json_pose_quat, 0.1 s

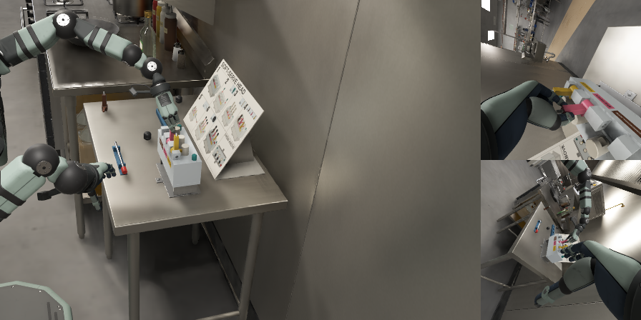R 344 -383 1133, 33 16 -93, 31 91 27, 81, tips 13 -10 103, 18 89 104, 3 90 105, -11 90 102. L 624 -8 1057, 35 -1 -94, 3 100 0, 5, tips 13 -26 104, 14 -50 105, 6 -37 53, -8 -36 47. Base. Camera 212 -1439 1954, 35 75 -56, 93 -36 10
{"right": {"position": [0.344, -0.383, 1.133], "rotation": [0.152, 0.176, 0.966, 0.110], "gripper": 0.081, "thumb": [0.013, -0.010, 0.103], "index": [0.018, 0.089, 0.104], "middle": [0.003, 0.090, 0.105], "ring": [-0.011, 0.090, 0.102]}, "left": {"position": [0.624, -0.008, 1.057], "rotation": [0.179, 0.015, 0.984, 0.000], "gripper": 0.005, "thumb": [0.013, -0.026, 0.104], "index": [0.014, -0.050, 0.105], "middle": [0.006, -0.037, 0.053], "ring": [-0.008, -0.036, 0.047]}, "base": [0.000, 0.000, 0.000]}

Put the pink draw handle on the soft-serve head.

{"left": {"gripper": 0.007, "thumb": [0.013, -0.025, 0.104], "index": [0.014, -0.051, 0.105], "middle": [0.006, -0.037, 0.054], "ring": [-0.008, -0.035, 0.047]}}
